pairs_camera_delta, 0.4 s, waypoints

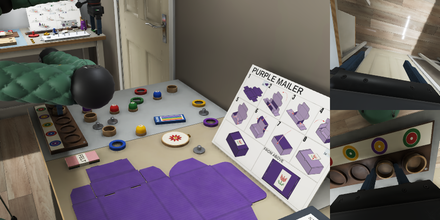R -431 -4 1448, 1 90 43, -44 -38 81, 48. L -357 -420 1862, 1 90 43, -44 -38 81, 110. Base. Camera 647, -1 -90 -43

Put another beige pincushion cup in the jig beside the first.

R: position x=+0 y=+2 z=+1 rotation rx=-0.1 ry=+0.0 rz=+0.0 grip=+15 | L: position x=+0 y=+0 z=+0 rotation rx=+0.1 ry=+0.0 rz=+0.0 | base forward=+0 left=+0 turn_left=+0.0
